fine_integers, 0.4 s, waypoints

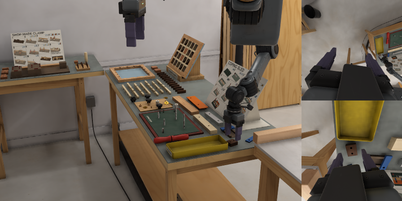R 56 -91 50, -1 0 -100, 70 -72 0, 60. L 371 466 632, 0 0 -100, 0 -100 0, 94. Base. Camera 62 1597 883, 21 -91 -36, -98 -22 -2
5577,-9118,4979,-29089,-11809,82,6000,37071,46591,63197,31415,8,0,9400,0,0,0

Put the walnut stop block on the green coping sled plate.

5671,-8957,1583,-29171,-11542,-6,6000,37081,46591,63204,31419,10,-4,9400,-6,0,-1
